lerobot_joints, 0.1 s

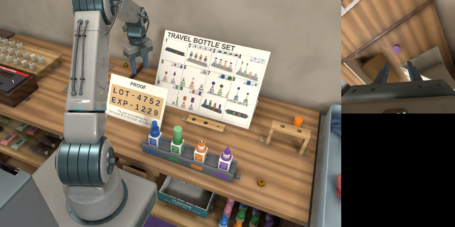R joints -23 43 -8 83 7 55 -51, 624 180 137, 0 0 -100, 90 -43 0, 46. Torso joints 527. Base. Camera -251 -364 832, 66 31 -68, 42 -91 0
{"j1.pos": -23.1, "j2.pos": 42.6, "j3.pos": -8.3, "j4.pos": 83.0, "j5.pos": 6.7, "j6.pos": 54.8, "j7.pos": -51.4, "grip.pos": 42, "t1.pos": 526.6, "forward.pos": 0.0, "left.pos": 0.0, "turn_left.pos": 0.0}

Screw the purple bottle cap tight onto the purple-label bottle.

{"j1.pos": -24.1, "j2.pos": 47.9, "j3.pos": -7.5, "j4.pos": 82.1, "j5.pos": 7.1, "j6.pos": 49.9, "j7.pos": -55.0, "grip.pos": 42, "t1.pos": 526.5, "forward.pos": 0.0, "left.pos": 0.0, "turn_left.pos": 0.0}
